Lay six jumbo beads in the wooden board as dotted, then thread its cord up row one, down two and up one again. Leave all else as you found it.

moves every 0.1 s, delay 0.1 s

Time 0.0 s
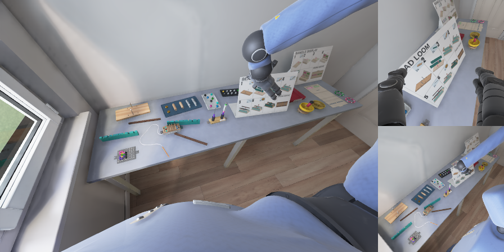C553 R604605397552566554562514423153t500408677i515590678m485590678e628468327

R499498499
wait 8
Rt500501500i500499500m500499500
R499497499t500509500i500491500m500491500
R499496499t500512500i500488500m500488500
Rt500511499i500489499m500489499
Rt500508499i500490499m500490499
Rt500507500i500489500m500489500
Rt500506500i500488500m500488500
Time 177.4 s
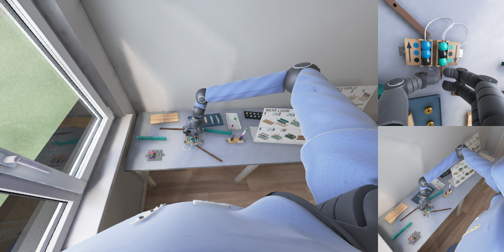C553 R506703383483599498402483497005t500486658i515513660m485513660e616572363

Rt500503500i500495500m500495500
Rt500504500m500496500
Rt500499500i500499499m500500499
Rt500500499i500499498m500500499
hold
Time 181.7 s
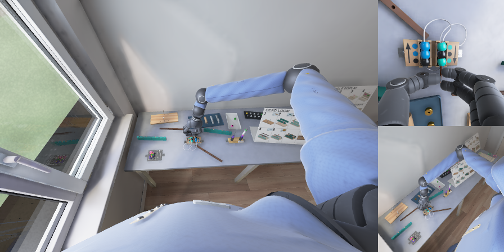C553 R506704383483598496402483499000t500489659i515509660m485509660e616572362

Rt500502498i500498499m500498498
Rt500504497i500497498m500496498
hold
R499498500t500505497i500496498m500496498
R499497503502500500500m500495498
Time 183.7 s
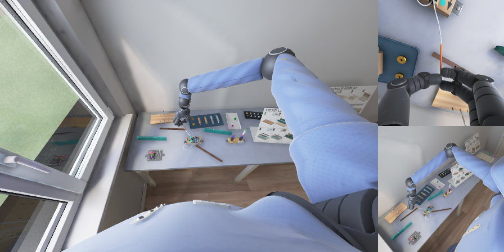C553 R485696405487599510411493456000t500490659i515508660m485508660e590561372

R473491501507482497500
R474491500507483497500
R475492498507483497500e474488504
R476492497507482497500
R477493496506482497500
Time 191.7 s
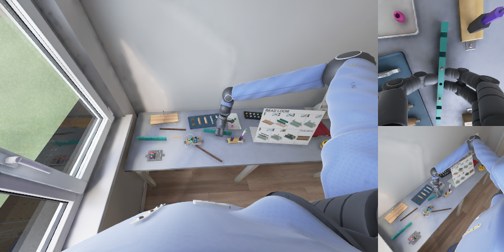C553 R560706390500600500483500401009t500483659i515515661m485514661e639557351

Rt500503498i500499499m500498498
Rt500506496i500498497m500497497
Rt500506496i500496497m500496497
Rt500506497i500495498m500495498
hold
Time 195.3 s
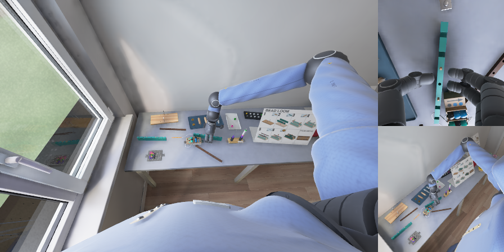C553 R539706378500600500483500401027t500475658i515523660m485524661e627559359

hold
R499492499t500493500i500507500m500507499
R499484499
R499475499
R499469498m500502500
R500465496501500500500e509478496
R502463492503500500500
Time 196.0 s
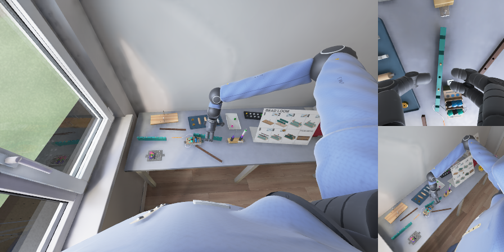C553 R539697378500600500483500401040t500468658i515530660m485530660e629554358

R506460482507500500500
R509459472511500501500
R510456467513500501500e528479480
R510456467513500501500e523479482
R509458468513500501500e520481483
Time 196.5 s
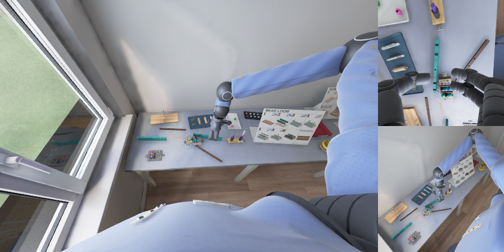C553 R542676368498599516483515403041t500467658i515530660m485530660e640542350

R508464471512500501500e515483486
R506473479508500500500e509488491
R503482487505500500500
R501492494
hold
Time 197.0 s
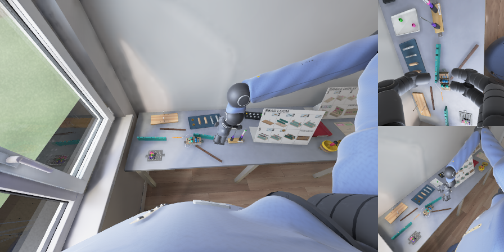C553 R547660356496594534482533407041t500467658i515530660m485530660e647534345

hold
hold
hold
hold
hold
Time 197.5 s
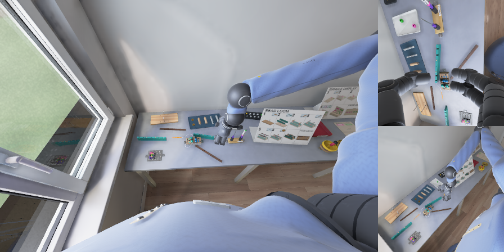C553 R547659356497594534482533407041t500467658i515530660m485530660e646534345

hold
hold
hold
hold
hold
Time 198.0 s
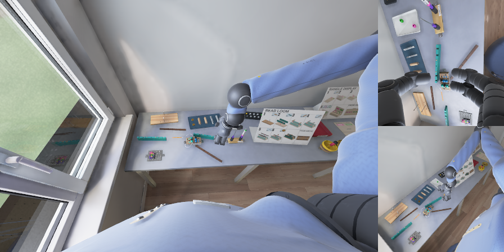C553 R547659356497594534482533407041t500467658i515530660m485530660e646534345

done
